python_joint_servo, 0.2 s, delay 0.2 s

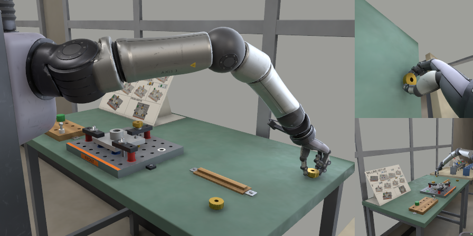R joints 121 65 -1 61 100 20 -119, 426 -647 17, 0 0 -100, 50 -87 0, 26, tips 13 20 104, 20 58 105, 5 59 105, -9 36 47. Torso joints 756. Base. Camera -497 -508 421, 93 25 -28, 26 -96 0
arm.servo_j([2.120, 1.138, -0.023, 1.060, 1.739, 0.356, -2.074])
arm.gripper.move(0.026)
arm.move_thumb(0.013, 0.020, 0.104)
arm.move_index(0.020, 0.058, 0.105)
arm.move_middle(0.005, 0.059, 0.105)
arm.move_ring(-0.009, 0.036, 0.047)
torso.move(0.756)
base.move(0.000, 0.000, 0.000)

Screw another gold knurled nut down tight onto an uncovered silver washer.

arm.servo_j([2.545, 1.087, -0.309, 1.248, 1.705, 0.444, -2.071])
arm.gripper.move(0.011)
arm.move_thumb(0.014, 0.032, 0.101)
arm.move_index(0.019, 0.053, 0.104)
arm.move_middle(0.005, 0.052, 0.103)
